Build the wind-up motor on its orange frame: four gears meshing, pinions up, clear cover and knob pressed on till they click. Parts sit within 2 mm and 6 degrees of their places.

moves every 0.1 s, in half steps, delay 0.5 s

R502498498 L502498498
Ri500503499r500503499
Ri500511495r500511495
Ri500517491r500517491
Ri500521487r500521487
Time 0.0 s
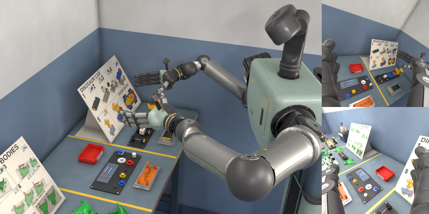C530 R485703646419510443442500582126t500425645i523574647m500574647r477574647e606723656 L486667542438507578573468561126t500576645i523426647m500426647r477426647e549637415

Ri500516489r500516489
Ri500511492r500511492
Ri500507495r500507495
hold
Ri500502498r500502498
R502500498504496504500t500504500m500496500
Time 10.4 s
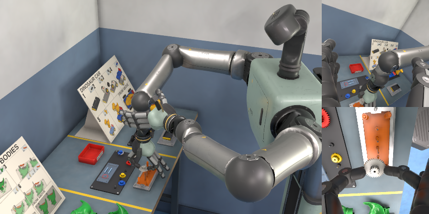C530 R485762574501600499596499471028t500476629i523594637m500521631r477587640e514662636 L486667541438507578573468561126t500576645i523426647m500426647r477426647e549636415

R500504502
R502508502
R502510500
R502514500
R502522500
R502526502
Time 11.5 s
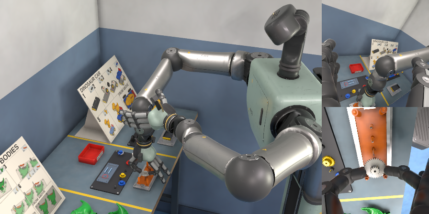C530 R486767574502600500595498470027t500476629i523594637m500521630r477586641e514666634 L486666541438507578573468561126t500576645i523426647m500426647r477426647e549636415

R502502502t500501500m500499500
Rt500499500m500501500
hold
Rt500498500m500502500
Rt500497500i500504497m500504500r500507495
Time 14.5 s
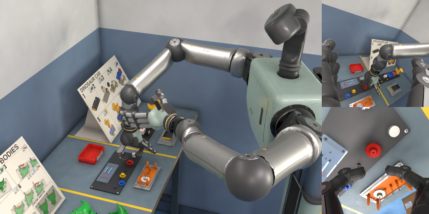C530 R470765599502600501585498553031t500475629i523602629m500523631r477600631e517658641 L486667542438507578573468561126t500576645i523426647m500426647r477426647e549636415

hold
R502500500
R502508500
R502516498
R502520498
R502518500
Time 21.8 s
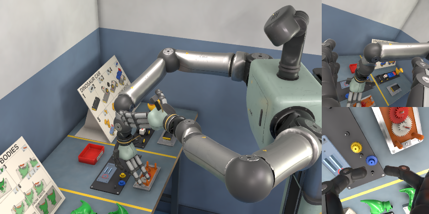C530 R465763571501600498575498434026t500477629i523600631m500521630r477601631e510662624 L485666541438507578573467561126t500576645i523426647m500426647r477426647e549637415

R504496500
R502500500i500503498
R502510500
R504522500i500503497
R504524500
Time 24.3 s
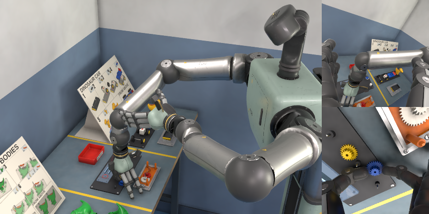C530 R463776569501600499568499427021t500480629i523592638m500518631r477592638e509671616 L486667541438507578573468561126t500576645i523426647m500426647r477426647e549636415

R579486545500458498500
R581494544500456498500
R572504539500460498500
R557510533500468498500
R538516520500480498500
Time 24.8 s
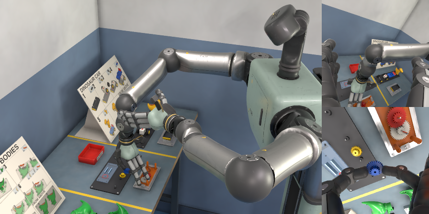C530 R470762573500600499578499438021t500480629i523592638m500518631r477587640e511663626 L486666541438507578573467561126t500576645i523426647m500426647r477426647e549636415

R521522510500490498500
R509516505
R504504502
hold
hold
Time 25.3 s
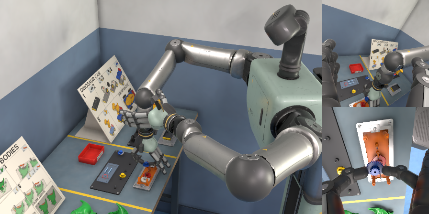C530 R488762583501600499595498468021t500480629i523590640m500518631r477587640e517659642 L486666542438507578573468561126t500576645i523426647m500426647r477426647e549636415

R500504500
R500508500
R500510500
R502510498
R502512500
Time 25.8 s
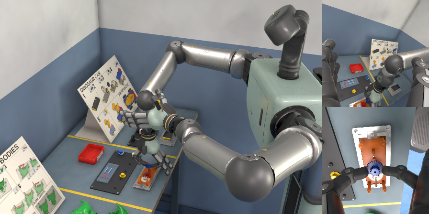C530 R490765584502600499596498471021t500480629i523589640m500518631r477587640e518661643 L485667542438507578573468561126t500576645i523426647m500426647r477426647e549636415

R502514500500500502500
R502516500
R502516500
R502512500
R502508500t500502499i500503498m500496498
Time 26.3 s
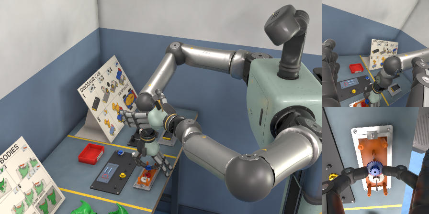C530 R489768584502600499596498471020t500480629i523589640m500518631r477587640e518662642 L485667542438507578573468561126t500576645i523426647m500426647r477426647e549636415

Rt500501500i500501499m500499500
Rt500499500i500501500m500501500
Ri500499501
Rt500498500m500502500
Rt500497500i500503498m500503500r500505497
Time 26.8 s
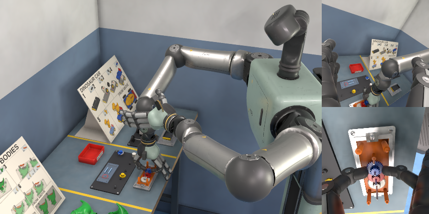C530 R489772584502600499596498470020t500480629i523590640m500518631r477587640e518665642 L486667542438507578573468561126t500576645i523426647m500426647r477426647e549636415

Rt500498500i500508494m500503500r500510493
Ri500510492r500511492
Ri500508493r500510493
Ri500504496
Ri500504497r500504497
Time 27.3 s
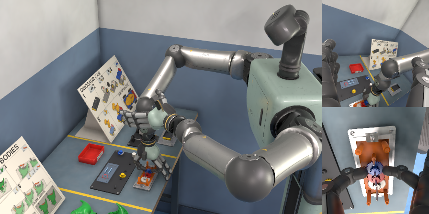C530 R489772584502600499596498470023t500478629i523590640m500519631r477587640e518665642 L486667542438507578573468561126t500576645i523426647m500426647r477426647e549636415

Ri500506495
Rr500501499
R502494500t500502500m500498500
R500476500500502500500t500502499i500501499m500497499
R494458499500508500500t500501500i500501499m500499500
R482458498500520500500t500501499m500498499
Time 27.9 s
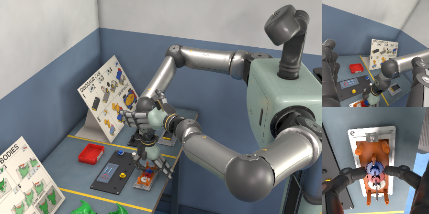C530 R489772584502600499596498470027t500477629i523597634m500522631r477601630e518665642 L486667542438507578573468561126t500576645i523426647m500426647r477426647e549636415

R472470499500534500500t500502499i500497502m500496498r500499501e491482487
R459482496500546500500t500499500i500500499m500499500r500502498e488492479
R451492495500556500500t500500501i500501499m500501501
R447500495500560500500
R447500495502560502500
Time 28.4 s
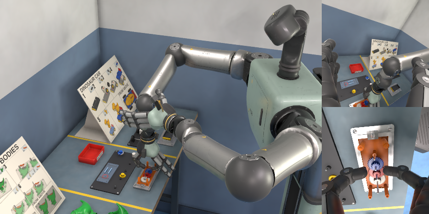C530 R489769584502600499595498469024t500478629i523602630m500520630r477601631e518663642 L485667542438507578573468561126t500576645i523426647m500426647r477426647e549636415

R449498493502558502500r500503497
R451500493500558502500
R453504494500554502500
R461512496500544500500
R476526498500528500500
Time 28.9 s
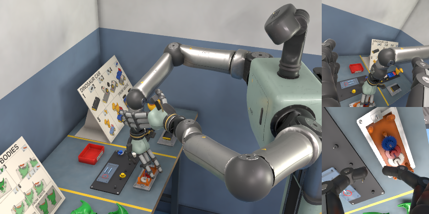C530 R477764583502600498572498431023t500478629i523603629m500519630r477601631e515662638 L485667541438507578573467561126t500576645i523426647m500426647r477426647e548636415

R488536501500514502500
R498524500500506502500
hold
hold
hold
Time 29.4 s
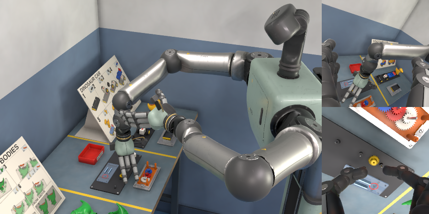C530 R465764581501600499533499406023t500478629i523603629m500519631r477601631e512666629 L486666541438507578573468561126t500576645i523426647m500426647r477426647e549636415

R502514502
R502526502
R504528500
R502518500
R502512500
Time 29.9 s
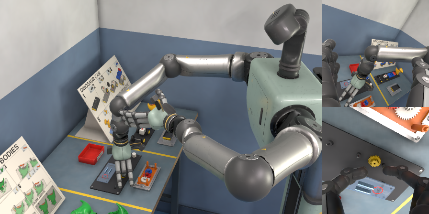C530 R462770581501600499523499403023t500478629i523603629m500519631r477601631e512669627 L486666542438507578573468561126t500576645i523426647m500426647r477426647e549636415

R504508500t500502500m500498500r500502498
Rt500505500m500495500
Rt500505500
Rt500504500m500495500
Rt500500499m500498499
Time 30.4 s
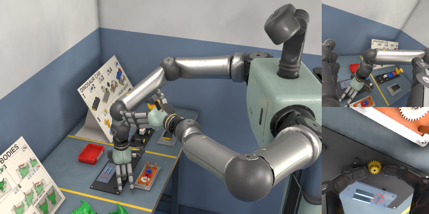C530 R462775581501600499523499403023t500478629i523603629m500519631r477601631e512672626 L485667541438507578573467561126t500576645i523426647m500426647r477426647e549636415

Rt500501498i500495504m500495497r500499500
Ri500494505r500497502
Rt500502499i500494505r500497503
Rt500503499i500494505m500496499r500498502
Ri500494505r500498502
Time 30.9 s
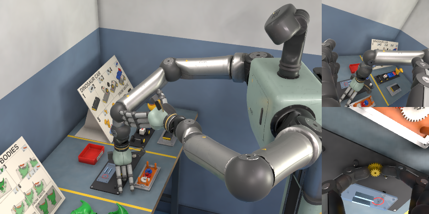C530 R462776581500600499523499403017t500482629i523603629m500517631r477600632e512673626 L486666541438507578573468561126t500576645i523426647m500426647r477426647e549636415

Ri500493505r500497502
R500496502
R502476502500500500500
R504450504500498500500i500498501r500495504e497468508
R515434505500488500500i500498501r500494504
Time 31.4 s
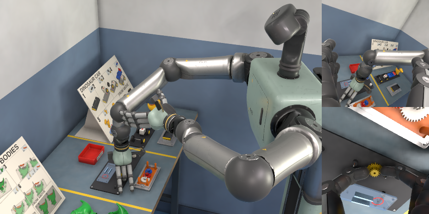C530 R462777581500600498523498403017t500481629i523595635m500515630r477597634e512673626 L486666541438507578573468561126t500576645i523426647m500426647r477426647e549636415

R527432507500476500500i500497501r500496503e504448526
R543450510500462500500i500498501r500499500e507452529
R556476515500452500500r500499500e513466535
R560492518500446498500e515482535
R562496518500442498500r500496502e515488535
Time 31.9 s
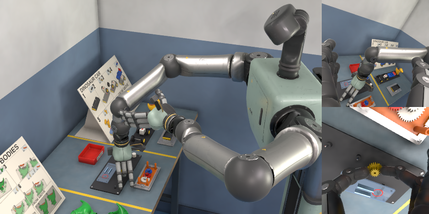C530 R463770581500600498525498403017t500481629i523589639m500516631r477594637e512670628 L485667542438507578573468561126t500576645i523426647m500426647r477426647e549636415

R562498516500442498500e515488531
R562500516500444500500
R556502515500450500500
R547508512500458498500
R533516507500470498500
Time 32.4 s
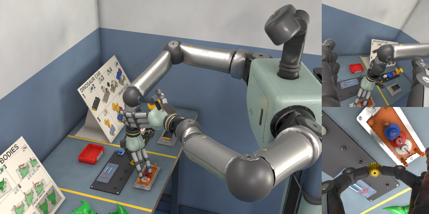C530 R475761585501600498562498421017t500481629i523587640m500516631r477589639e515659638 L486666542438507578573468561126t500576645i523426647m500426647r477426647e549636415

R521524506500482498500
R510516503e498518500
R504504500500498500500
R502498500
hold
